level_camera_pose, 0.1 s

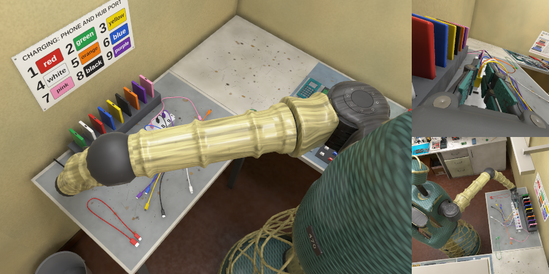R -243 1031 607, 62 12 78, 78 0 -62, 15. Camera 1117, 6 84 53, 100 -7 0
R439758402562512578578500438015

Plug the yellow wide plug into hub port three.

R439758401562512578578500438006
